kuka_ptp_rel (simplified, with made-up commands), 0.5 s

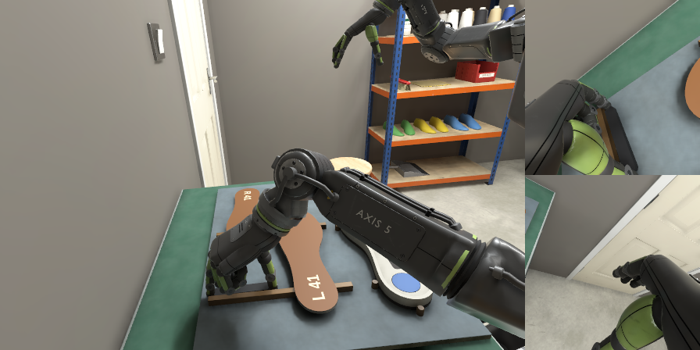R joints 73 67 -36 122 -105 102 -136, 424 -304 293, 0 0 -100, 100 0 0, 96, tips 15 -12 123, 21 106 124, 4 106 125, -13 107 122, -28 104 102. L joints 40 39 -35 90 25 -79 48, 582 317 24, 1 0 -100, -93 -36 0, 60, tips 15 5 125, 14 -97 126, 6 -43 71, -10 -40 63, -21 -39 57. Torso joints 433. Base. Camera 416 656 394, 29 -86 -42, -96 -28 -8

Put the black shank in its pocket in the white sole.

L: PTP_REL {A1 1.42, A2 -0.32, A3 -1.63, A4 -0.27, A5 0.18, A6 -0.43, A7 1.02}
L: GRIP(44.6)
L: SET_middle({middle_x 0.0, middle_y -0.1, middle_z -4.5})
L: SET_ring({ring_x 0.2, ring_y -0.4, ring_z -4.2})
L: SET_little({little_x 0.3, little_y -1.0, little_z -2.6})
